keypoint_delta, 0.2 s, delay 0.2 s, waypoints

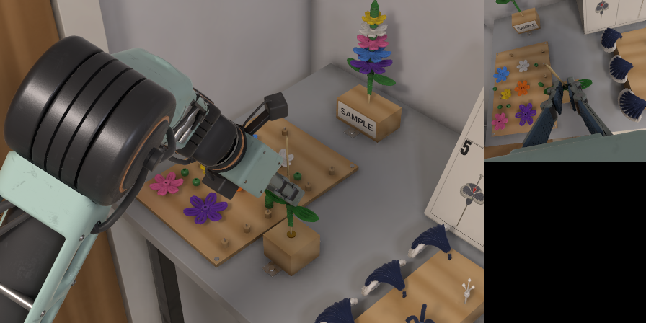R 18 786 825, 42 81 41, 71 0 -71, 12. Base. Camera 919, -4 66 75, 100 6 0

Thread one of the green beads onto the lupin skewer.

R501500499462500536534500468 B500500500
